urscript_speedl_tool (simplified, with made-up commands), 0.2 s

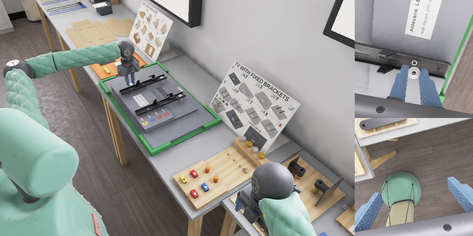R 210 729 336, 0 100 0, 54 0 -84, 110. L -259 909 1226, 0 100 0, -84 0 -54, 20. Camera 1019, 0 69 72, 100 0 0

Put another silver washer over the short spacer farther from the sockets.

right: speedl(in_tool([0.000, 0.000, 0.000, 0.00, 0.00, 0.00]), a=5)
right: rq_move(0)
left: speedl(in_tool([0.008, 0.000, 0.000, 0.00, 0.00, 0.00]), a=5)
left: rq_move(218)
